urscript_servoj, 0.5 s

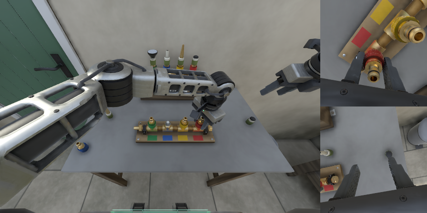R joints 76 86 -67 111 -96 80 25, 427 -415 223, 34 0 -94, 0 -100 0, 54. L joints 82 -19 -99 62 -93 80 -161, 380 -174 83, 0 0 -100, 89 45 0, 34. Torso joints 475. Base. Head 0 49. Camera 118 0 495, 66 0 -75, 0 -100 0
servoj([1.3205, 1.5033, -1.1722, 1.9407, -1.6788, 1.3984, 0.4357]) # right
rq_move(131) # right
servoj([1.4377, -0.3372, -1.7338, 1.0826, -1.6300, 1.4036, -2.8120]) # left
rq_move(176) # left
set_torso([0.475])
set_base([0.000, 0.000, 0.0000])
set_head([0.0000, 0.8553])

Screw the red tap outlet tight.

servoj([1.3235, 1.5024, -1.1697, 1.9397, -1.6768, 1.4036, 0.4351]) # right
servoj([1.4326, -0.3358, -1.7209, 1.0841, -1.6418, 1.4147, -2.6997]) # left
rq_move(148) # left
set_torso([0.474])
set_base([0.000, 0.000, 0.0001])
set_head([-0.0011, 0.8538])
